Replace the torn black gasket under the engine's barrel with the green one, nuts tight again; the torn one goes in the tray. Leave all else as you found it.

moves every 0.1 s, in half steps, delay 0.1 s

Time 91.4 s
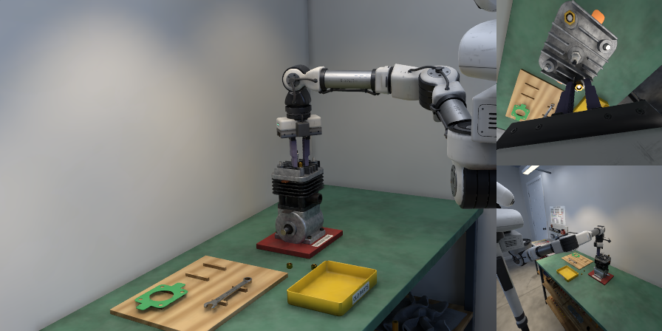C514 R529610678501600500600499500020e608555636

R500500500500620500500e502512504
R500500500500618500500e504512504
R500500500500618500500
R500500500500620500500
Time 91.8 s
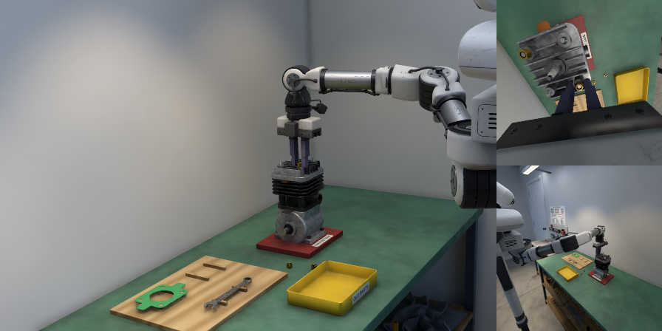C514 R529610678500600500565500424020e608556636

R500500498500612500480
R500500500500572500500
hold
hold
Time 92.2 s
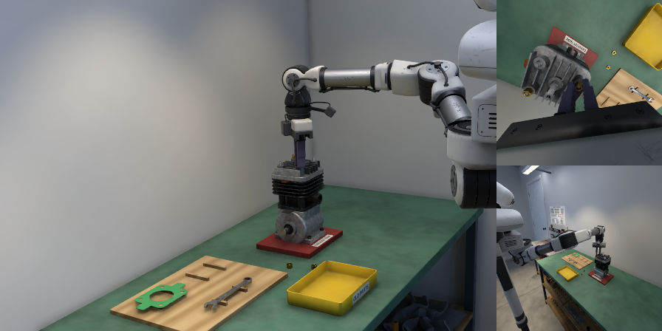C514 R529610678501600501516500401012e608553635

hold
hold
R500500500500452500500
R500500500500404500500
R500500500500382500500
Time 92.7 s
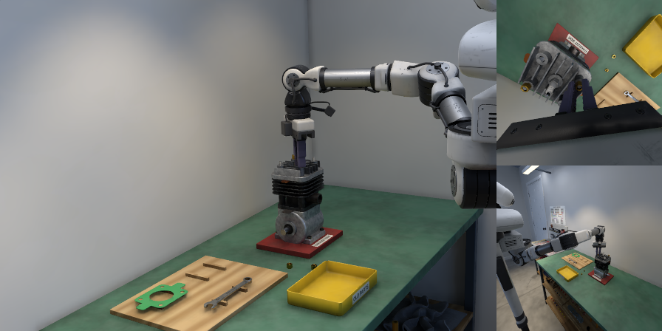C514 R529610678501600501548500412012e608555636

R500500500500380500500
R500500500500380500500
R500500500500382500500
R500500500500382500500
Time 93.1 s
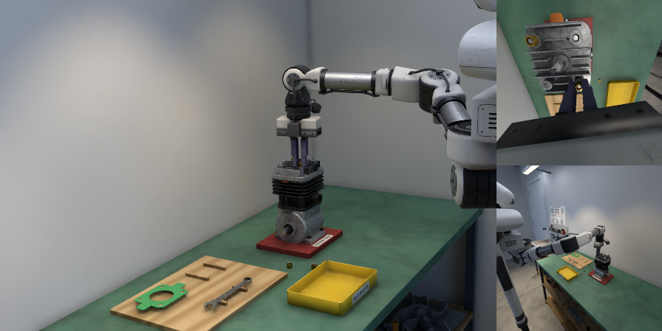C514 R529610678500600500598500480012e609559637

R500500500500380500500
R500500500500380500500
R500500500500380500500
R500500500500380500500
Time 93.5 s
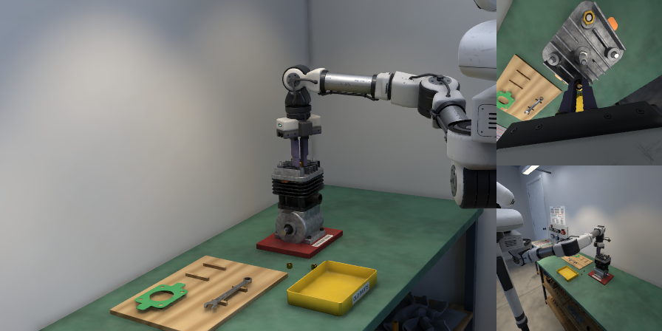C514 R529610678501600500578500563012e608563638

R500500500502380500500
R500500500502380500500
R500500500500380500500
R500500500500382500500
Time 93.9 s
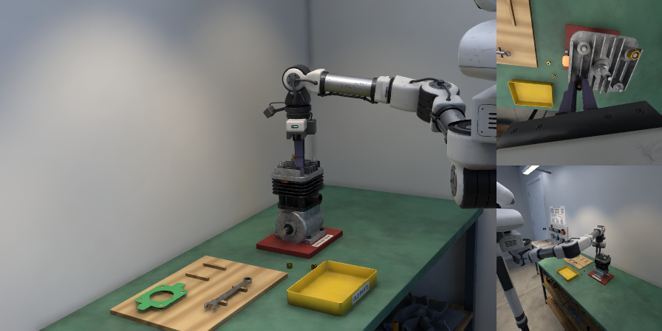C514 R529610678501600500502500600012e608566639

R500500500500382500500
R500500500500380500500
R500500500500380500500
R500500500500380500500
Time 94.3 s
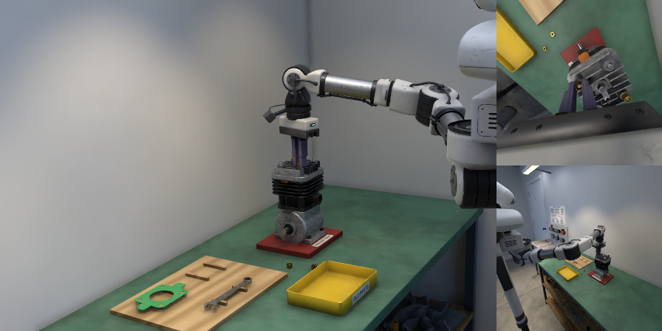C514 R529610678501600500425500566012e608568640

R500500500500380500500
R500500500500380500500
R500498500500380500500
R500500500500382500500
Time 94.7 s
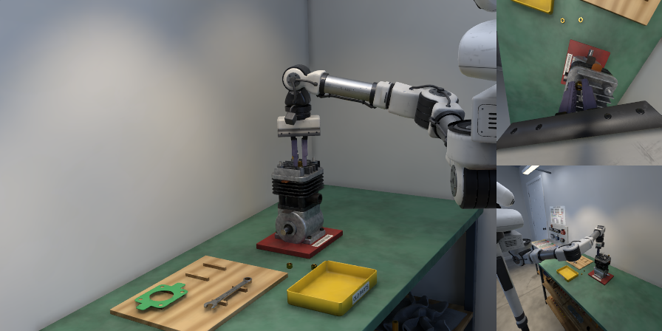C514 R529610678501600500401501485012e608570640

R500500500500390500510
R500500500500428500508
hold
hold
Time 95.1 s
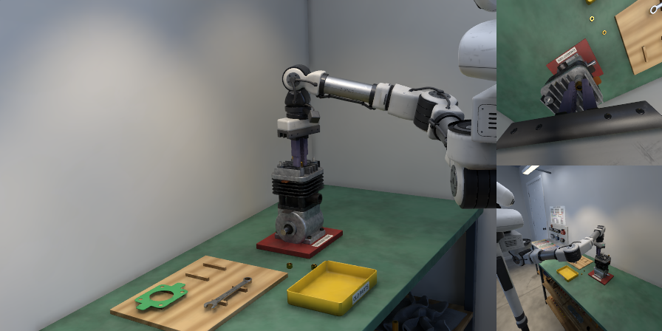C514 R529610678501600500423501436013e608571640

hold
hold
R500500500500508500500
R500500500500548500500e504480496
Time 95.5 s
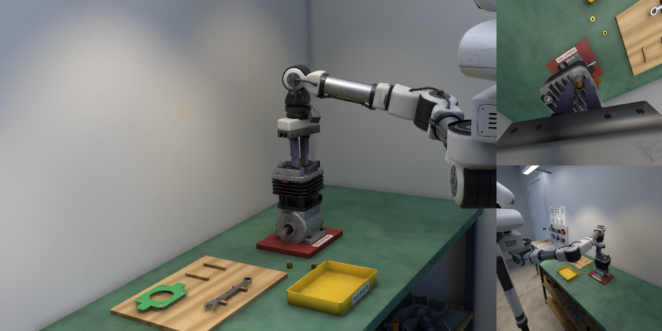C514 R529610678501600500421501438020e608571640

R500500500500592500500
R502498500500614500500e505474494
R500500500500618500500
R500500500500620500500
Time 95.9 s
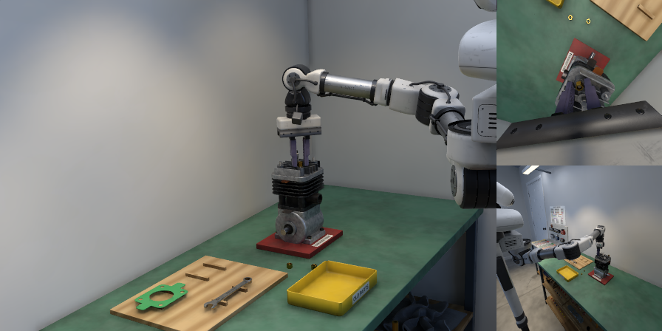C514 R529610678501600500400501508020e608566639

R500500500500620502500
R500500500500620502500
R500500500500620500500
R500500498500620500500
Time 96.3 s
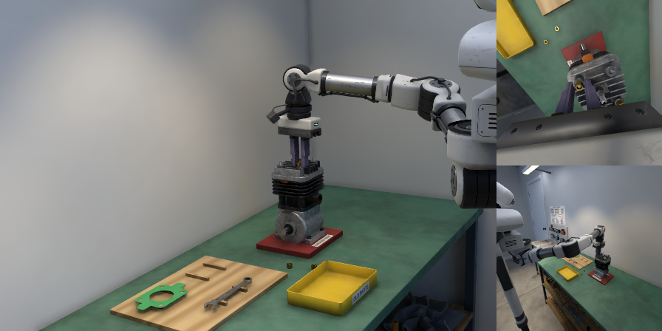C514 R529610678500600500443500582020e609563638

R500500500500618500500e500494498
R500498500498618500500
R500500500498620500500
R500500500500620500500
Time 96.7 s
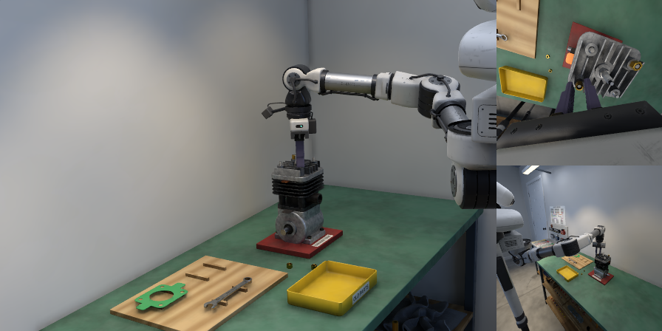C514 R529610678500600500526500597020e609561638

R500500500500620500500
R500500500500620500500
R500500500500620500500
R500500500500618500500
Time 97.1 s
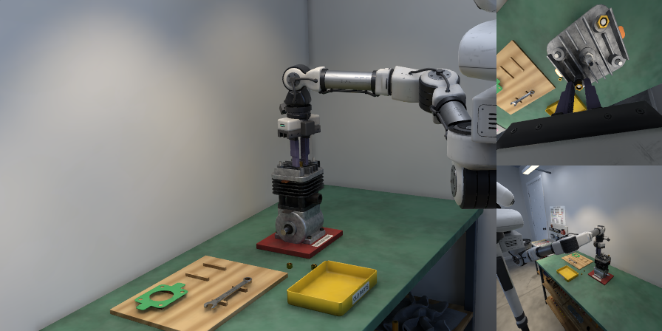C514 R529610678500600500591500542020e608557636

R500500500500618500500e500490496
R500500500500620500500e500498500
R500500500500620500500e502510504
R500500500500620500500
